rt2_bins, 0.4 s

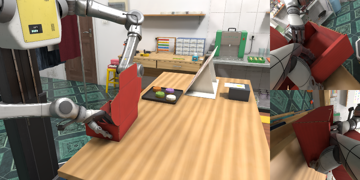R 534 -111 879, 73 5 -68, -8 100 0, 4, tips 17 43 134, 24 62 134, 6 63 134, -11 63 132. L 512 95 869, 10 0 -100, 6 100 1, 65, tips 12 -10 134, 25 -91 135, 6 -91 135, -12 -92 131. Base. Camera 943 -759 1366, -38 85 -35, 91 41 -1

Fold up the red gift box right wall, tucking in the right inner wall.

0 128 129 128 121 125 128 255 127 128 128 128 128 128 128 128 128 128 128 128 128 128 128 128 128 128 98 128 128 128 128 128 128 128 128 128 128 128 128 128 128 128
